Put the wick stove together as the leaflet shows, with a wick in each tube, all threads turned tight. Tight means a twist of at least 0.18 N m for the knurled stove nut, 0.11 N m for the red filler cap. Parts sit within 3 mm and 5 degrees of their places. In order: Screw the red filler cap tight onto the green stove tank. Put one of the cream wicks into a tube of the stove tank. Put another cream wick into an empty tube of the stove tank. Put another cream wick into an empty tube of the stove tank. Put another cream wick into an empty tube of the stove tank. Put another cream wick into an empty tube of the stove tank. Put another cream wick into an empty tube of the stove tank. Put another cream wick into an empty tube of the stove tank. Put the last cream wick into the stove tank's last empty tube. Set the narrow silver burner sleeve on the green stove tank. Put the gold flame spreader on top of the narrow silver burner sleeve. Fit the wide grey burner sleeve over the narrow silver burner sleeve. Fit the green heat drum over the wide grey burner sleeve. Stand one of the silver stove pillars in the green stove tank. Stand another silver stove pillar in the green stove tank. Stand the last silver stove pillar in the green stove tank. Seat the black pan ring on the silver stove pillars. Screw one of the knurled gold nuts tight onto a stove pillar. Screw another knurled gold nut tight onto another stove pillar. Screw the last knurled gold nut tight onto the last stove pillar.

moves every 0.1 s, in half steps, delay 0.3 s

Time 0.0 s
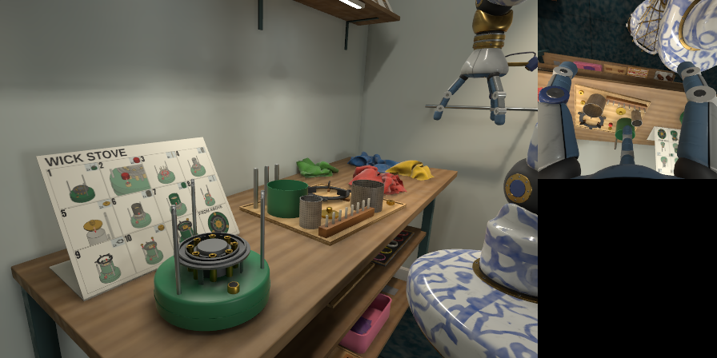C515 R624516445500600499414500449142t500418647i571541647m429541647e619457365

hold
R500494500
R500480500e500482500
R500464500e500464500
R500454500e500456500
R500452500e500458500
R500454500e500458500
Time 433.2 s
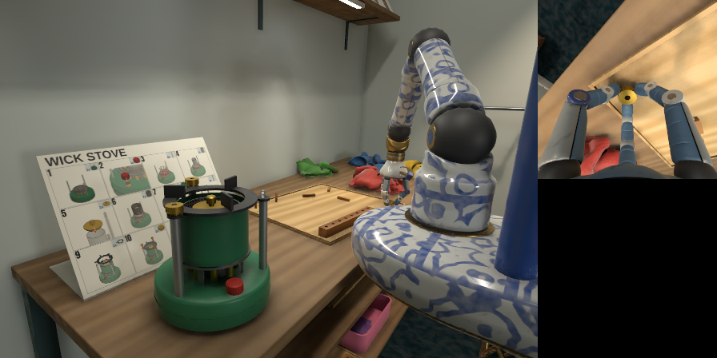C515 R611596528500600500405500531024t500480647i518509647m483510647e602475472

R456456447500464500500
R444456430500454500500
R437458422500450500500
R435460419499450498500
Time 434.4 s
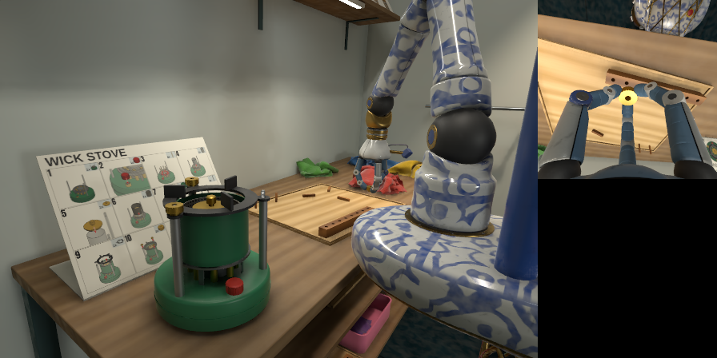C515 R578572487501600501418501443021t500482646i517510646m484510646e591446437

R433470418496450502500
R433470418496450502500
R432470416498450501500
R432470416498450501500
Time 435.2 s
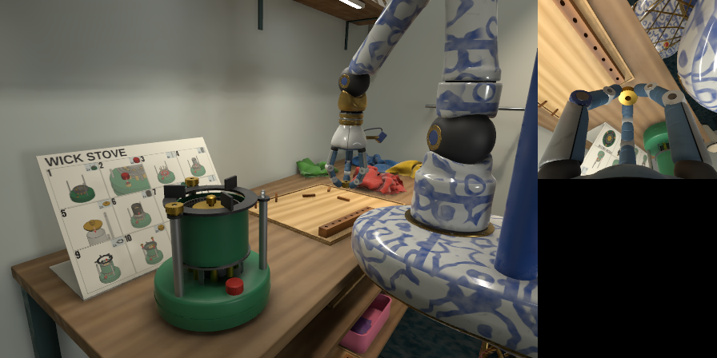C515 R549558452500600502480502402021t500482646i517510646m484510646e586439405

R432470416496450502500i488494494m510492494
R430470417498450501500e501502482
R432472416498450501500e497500493
R431472414496450502500e493500509
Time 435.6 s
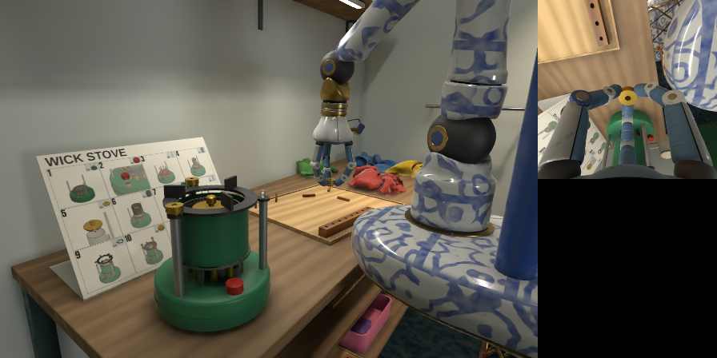C515 R535552434500600501517501402021t500482646i517510646m484510646e587439397

R431472414496450502500
R431472414496450502500
R431474414496450502500
R432476416496450502500
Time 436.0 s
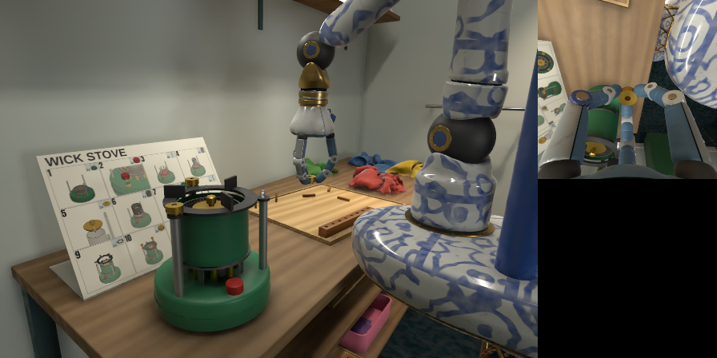C515 R520546416500600501552501415021t500482647i516510646m483509646e586439397

R436480421496454502500
R444484428498458501500
R458496448498470501500i489494495m511494495
R473506468498482501500
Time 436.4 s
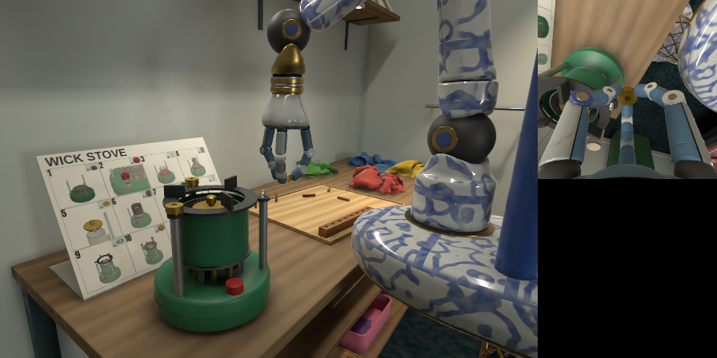C515 R506541398500600500579500439021t500482647i516510646m483509646e577440411

R487506486498490501500
hold
R500500500499500503500
hold
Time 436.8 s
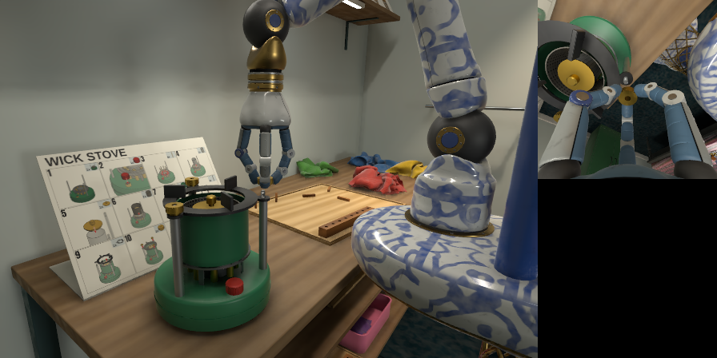C515 R499541391501600500588499453021t500482647i516510646m483509646e567444417

hold
hold
R499502507
R497506514501500502500
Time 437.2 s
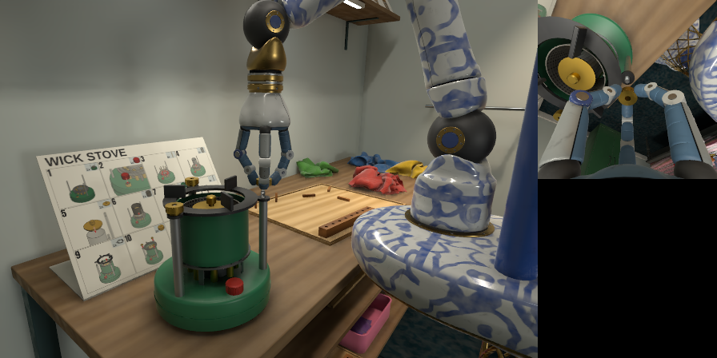C515 R499541390500600500589500453021t500482647i516510646m483509646e568443417

R498506516
R499506513503500501500
R499506509
R499506503
R500508500
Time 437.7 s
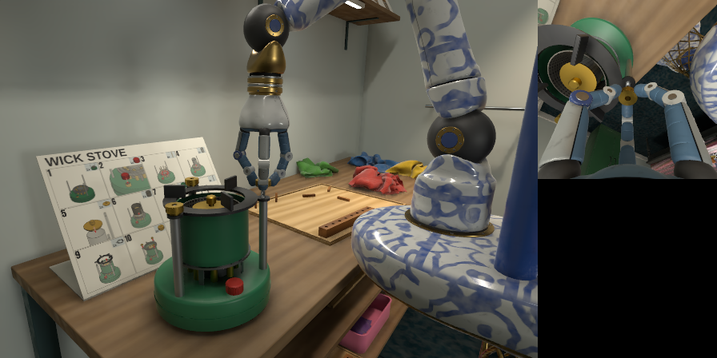C515 R499543393499600500589501453021t500482647i516510646m483509646e568443418

R500508500
R500508500
R500508500
R500506500
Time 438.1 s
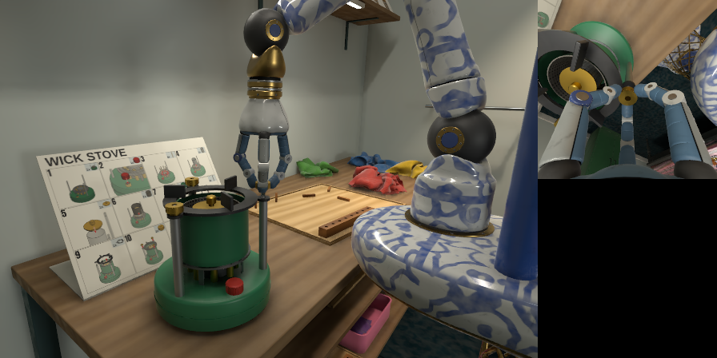C515 R499544394499600501589502454021t500482647i516510646m483509646e567444418

hold
hold
hold
R500498500500546500500
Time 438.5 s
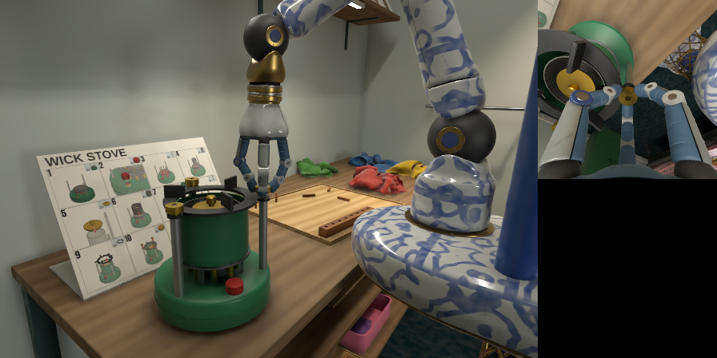C515 R499546394499600501589502454021t500483646i516510646m483510646e566444419

R500498500497592499500t500509495i490493494m511494494
R500498500497608499500
R500500500499608498500
R502498499499608498500
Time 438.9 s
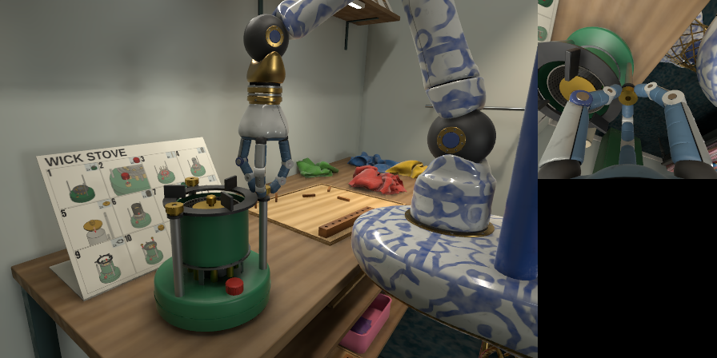C515 R499546394499600501568501427021t500483646i517510646m484510646e566444417

R502498499498608501500i488495495m509492495
R502498499498608501500
R502498499497610499500
R500498500497610499500
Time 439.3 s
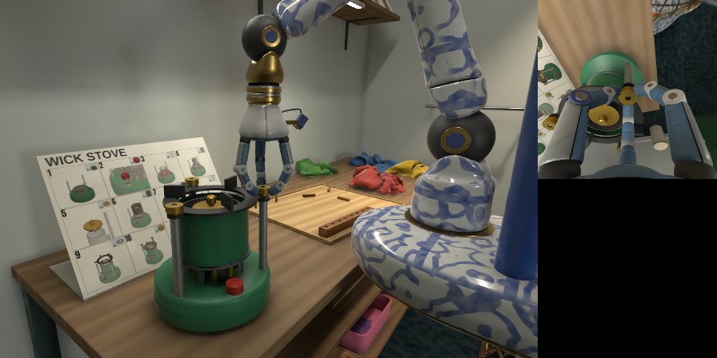C515 R499546394500600501494501400021t500482646i518509646m485510646e567443413

R500498500500608500500
R499498498500608500500
R499498498499608498500
R500498500497608499500i488496495
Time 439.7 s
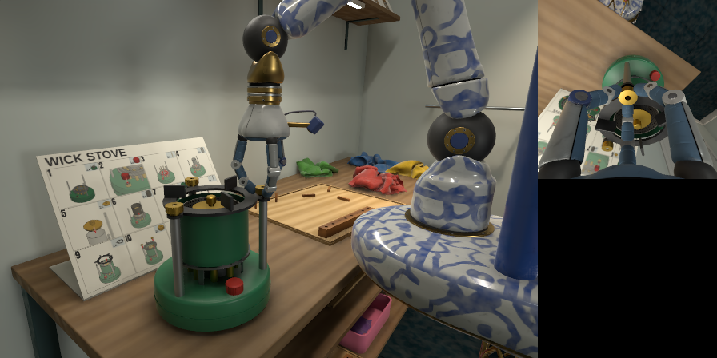C515 R499546394500600501423500437021t500482646i517509646m484510646e568442410

R500498500498608501500
R500498500500608500500
R498498501499608498500
R498498501499610498500
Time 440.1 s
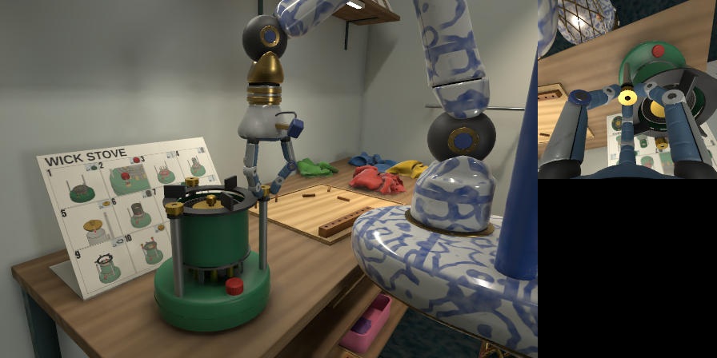C515 R499546394500600500401500513021t500482646i517509646m484510646e568442408

R500498500500610500500
R500498500500608500500
R500498500498608501500
R498498501500608500500
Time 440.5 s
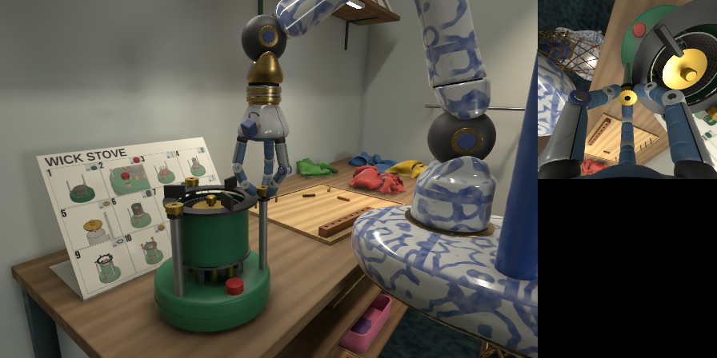C515 R499546394501600500442500582021t500482646i517509646m484509646e568442407

R501498502500608500500
R501500502500610500500
R501498502497610499500
R500498500497608499500
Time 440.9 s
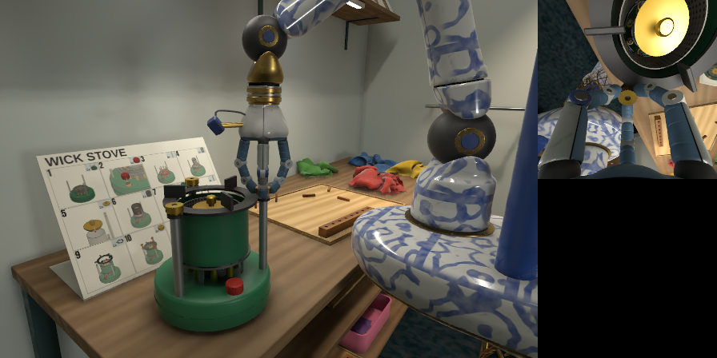C515 R499546394500600500520500598021t500482646i516509646m484509646e568442405

R500500500500602500500
R500498500500564500500
R501498502500522500500
hold
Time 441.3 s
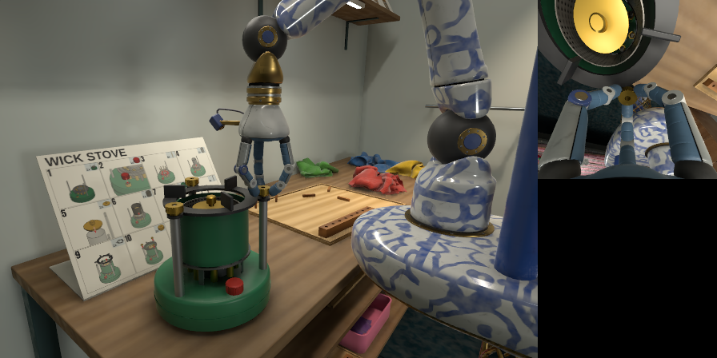C515 R499546394500600500584500554021t500482646i516509646m484509646e568442404

hold
R500498500500492500500t500505498i494498498m505496498
R500498500500478500500t500501500i499500500m501500500
R500500500502442499500t500499500i501500500m499501500
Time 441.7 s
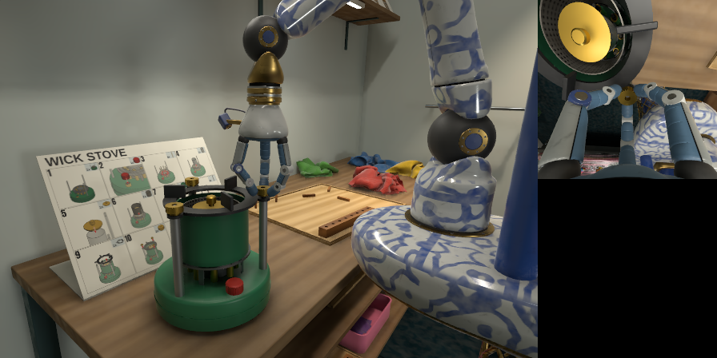C515 R499546394500600500589500545021t500482646i516509646m483509646e569442404

R502500499502406499500t500498500i502500500m499501500
R502500499501390502500t500498499i502500499m499502499
R500500500501388502500t500498499i502500499m499502499
R500500500501388502500m499501500
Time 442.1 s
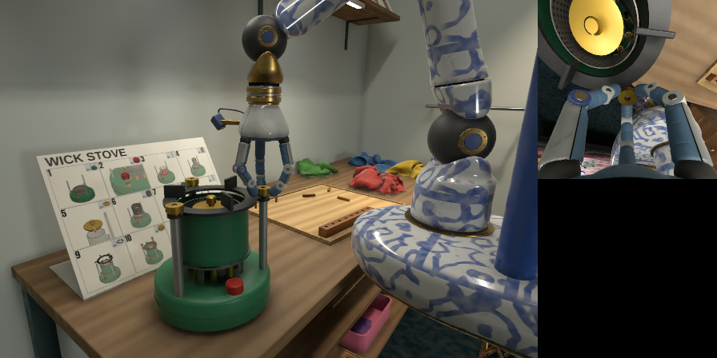C515 R499546394500600500563499578025t500480646i518511647m481510646e568442404

R500500500500388500500t500499500i501501500
R500498500502388499500t500499501i501501501
R500498500501388502500t500498501i501501501m499500501
R500500500501388502500e499500513
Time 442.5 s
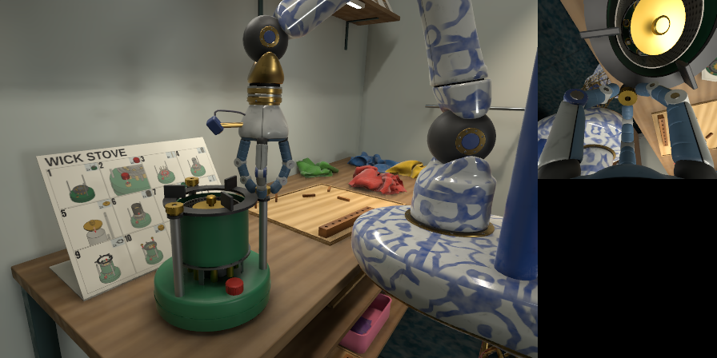C515 R499546394500600500484500599029t500478646i519511646m480511646e568442406

R500500500500388500500
R500500500500388500500
R500500500501388502500
R501498502501388502500
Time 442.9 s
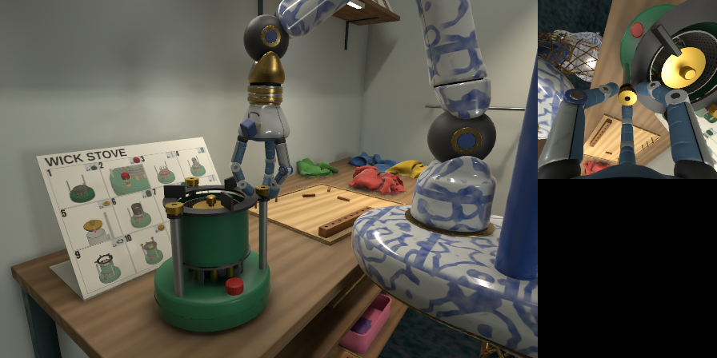C515 R499546394500600500415500553031t500476646i520512647m479511647e568442408

R500498500502388499500
R500500500502388499500
R500500500500386500500
R500500500500386500500
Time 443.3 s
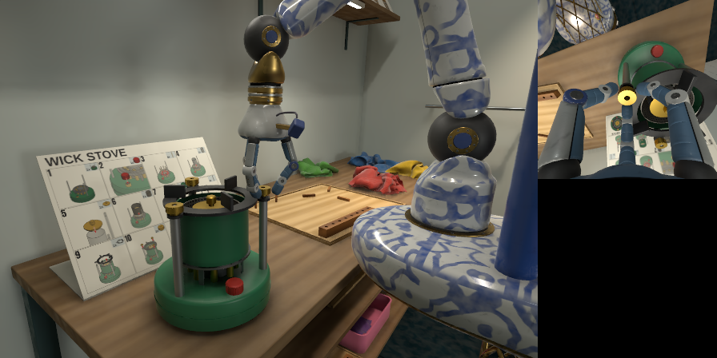C515 R499546394500600500404500472031t500476647i520512647m479511647e568442409

R500500500501388502500m500501500
R500500500501388502500
R503498501501388502500
R500498500500390500500
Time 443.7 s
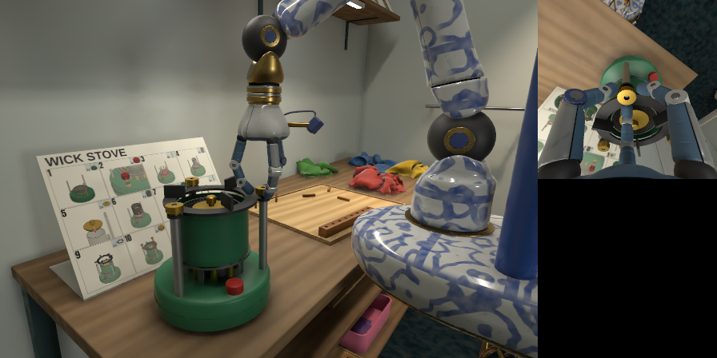C515 R499546393500600499458499409031t500476647i520512647m479512647e567443412

R500500500500388500500
R500500500501388502500
R502500499501388502500e496506526
R502500499501388502500
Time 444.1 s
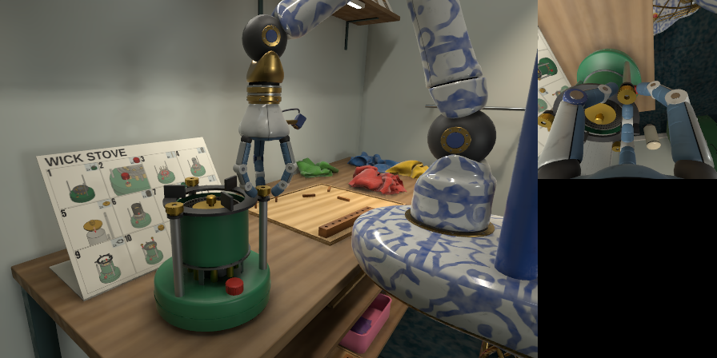C515 R499546394501600499540499408032t500476647i520512647m479512647e566443415

R499500503501388502500
R500500500501388502500
R500498500501396502500
R500498500500434500500
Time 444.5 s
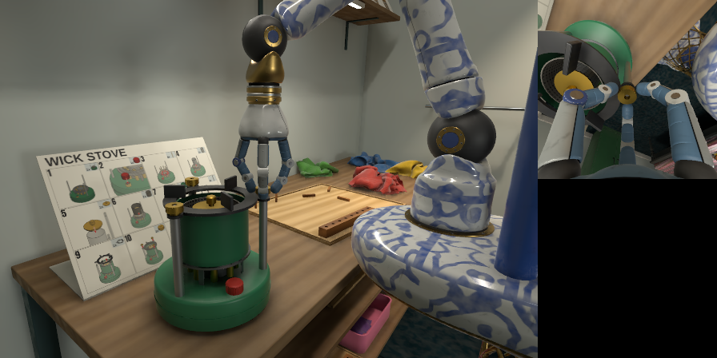C515 R499546394501600500595499470032t500476647i520512647m479512647e565445421

hold
R500500500500498500500
hold
Rt500503500i498498500m503498500
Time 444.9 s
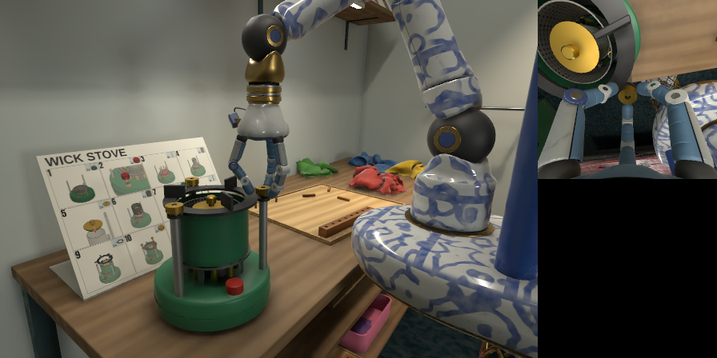C515 R499546393501600500598499520032t500476647i520512647m479512647e564447426

R501500502500506500500t500505500i496497500m505497500
R501500502500516500500i496497500
R500500500500540500500t500502499i497498499m504497498
R500500500500568500500t500505498i493496497m508495496
R500500500500592500500t500509496i488494494m512492493
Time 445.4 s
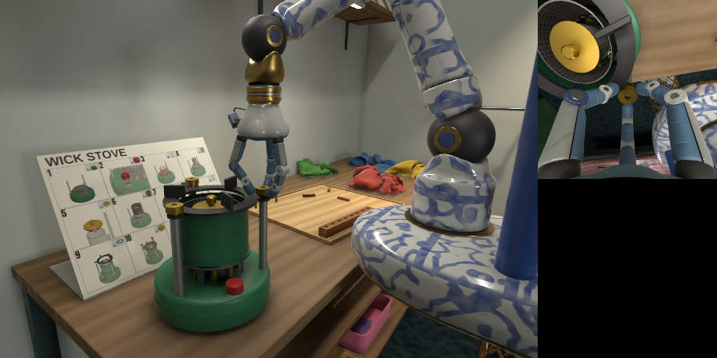C515 R499546394500600500599500516026t500480647i518510647m482511647e564446425

R500500500500610500500t500509496
R500500500500614500500i488495494
R501498502499616498500
R501498502499616498500
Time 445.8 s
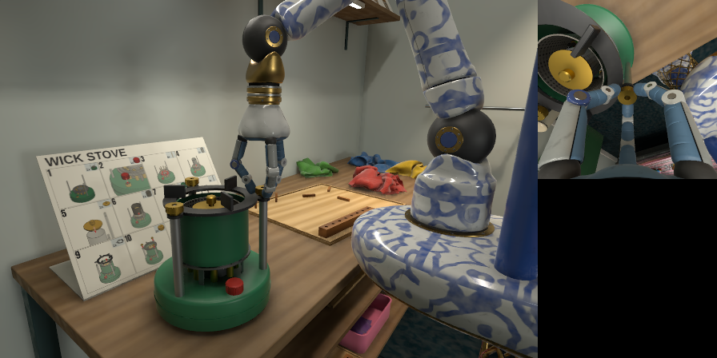C515 R499546394500600500592500461022t500481646i517509646m484510646e566444419

R500500500499616498500
R500498500500616500500
R500498500500618500500
R500500500499618498500
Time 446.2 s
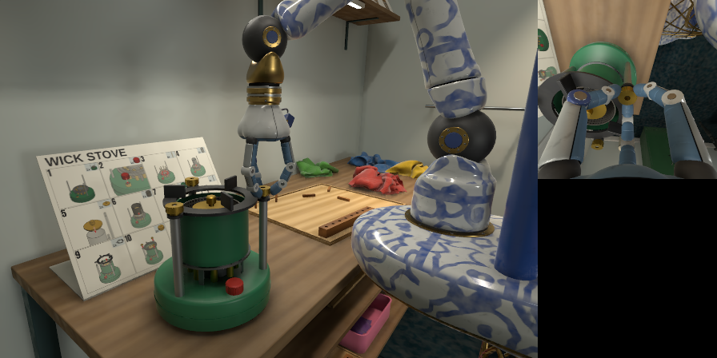C515 R499546394500600500529500404021t500481646i516509646m484510646e567443414

R500500500499616498500
R500498500499616498500
R500498500500616500500
R500500500500618500500
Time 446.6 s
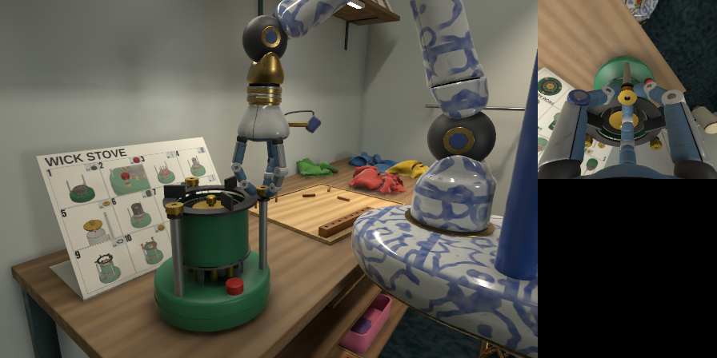C515 R499546394500600500444500417021t500481646i516509646m484510646e567443411

R500500500498618501500
R500500500497616499500
R500498500497616499500
R500500500500616500500
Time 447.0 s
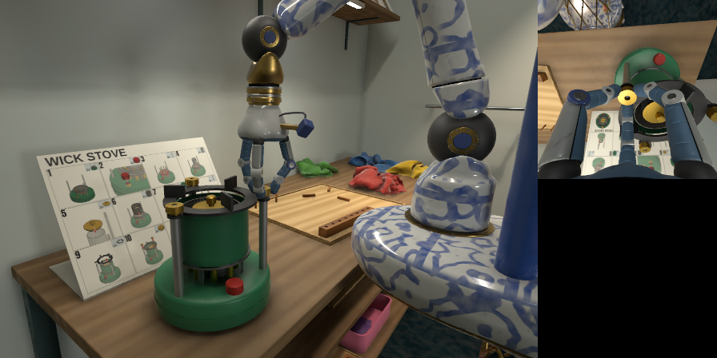C515 R499546394500600500400500490021t500481646i516509646m484510646e568442408

R500500500500618500500
R500498500499616498500
R500500500499616498500m510492495
R500500500500616500500
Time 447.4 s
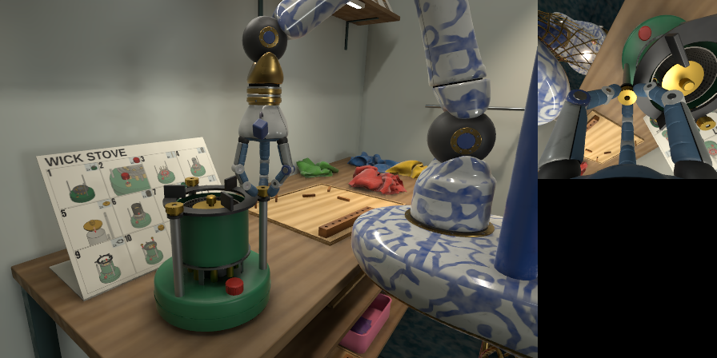C515 R499546394500600500429500570021t500481646i516509646m484510646e568442407

R500498500500618500500
R500500500500618500500
R500500500500618500500
R500500500500616500500
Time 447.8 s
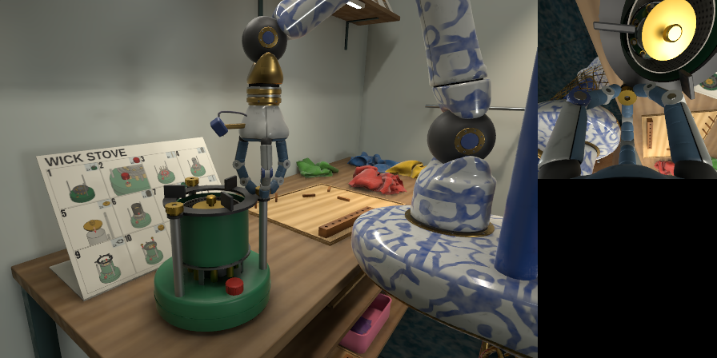C515 R499546394500600500509500600021t500481646i516509646m484509646e568442405

R500500500500608500500
R500500500500568500500
hold
R500500500500504500500
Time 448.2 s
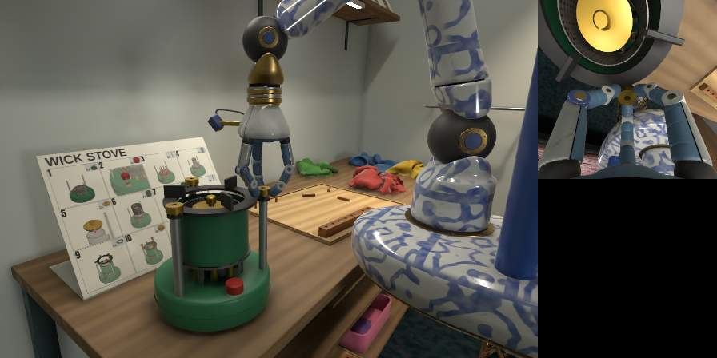C515 R499546394500600500582500557021t500481646i516509646m484509646e568442404

hold
R500500500500498500500t500506497i492496496m508495496
R500498500500492500500t500502499i497499499m503498499
R500498500500478500500t500499500i501500500m499500500
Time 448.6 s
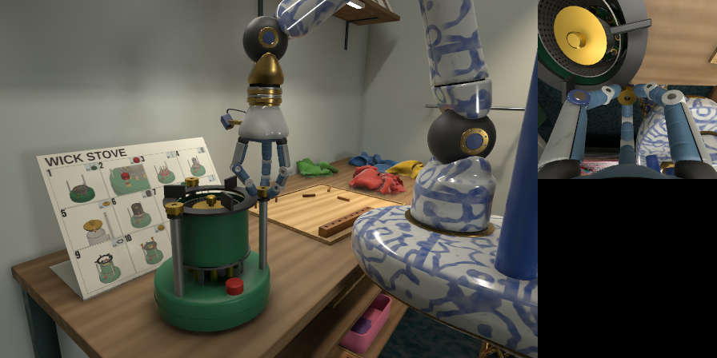C515 R499546394500600500592500539021t500481646i516509646m484509646e568442404

R500500500500442500500t500499500i501501500m499501500
R500500500500404500500t500498500i502500500m499501500
R500498500500388500500t500498500i502500500m499502500
R500498500501386502500
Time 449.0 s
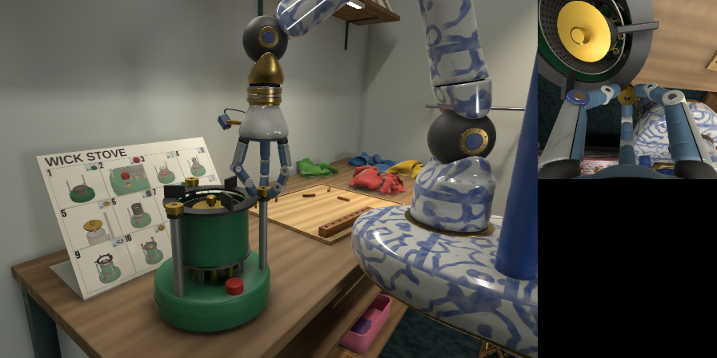C515 R499546394500600500581500558025t500480646i517510646m482509647e568442404

R500500500501386502500
R500500500500386500500m499500500
R500500500500384500500t500499500i501501500m498501500
R501500502500384500500
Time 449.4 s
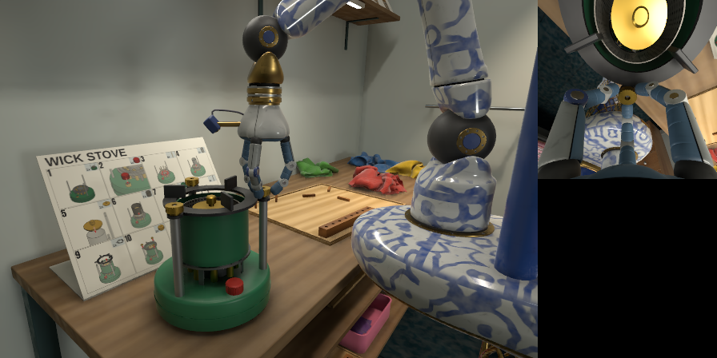C515 R499546394500600500510500600028t500478646i519510646m481511647e568442405

R501498502500386500500i501501500e497502514
R500498500501386502500
R500500500501386502500
R500500500500386500500t500499501
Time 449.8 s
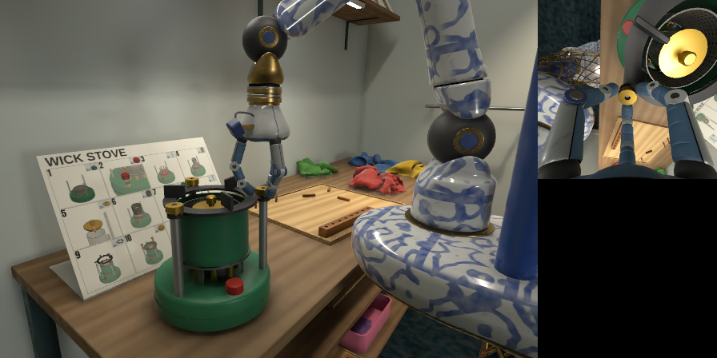C515 R499546394500600500430500572031t500477646i520511646m479512647e568442407

R500500500502384499500
R500500500501386502500
R500500500501386502500
R500498500500384500500
